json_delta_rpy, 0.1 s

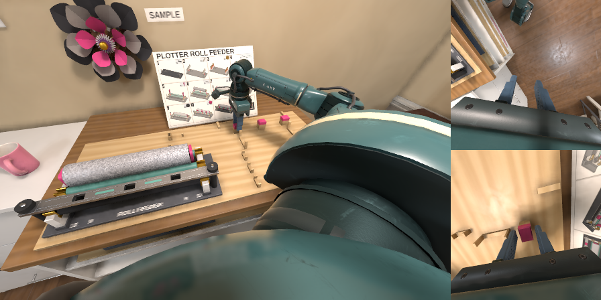R 437 -477 897, 0 0 -100, 87 -50 0, 37. L 332 329 1047, 0 0 -100, -34 94 0, 37. Base. Head -45 45. Camera 87 -57 1294, 50 -50 -71, -71 -71 0

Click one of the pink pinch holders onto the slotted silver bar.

{"right": {"position": {"x": 0.0, "y": 0.4, "z": -0.3}, "rotation": {"roll": -0.4, "pitch": -0.3, "yaw": 0.0}, "grip": 0.00}}
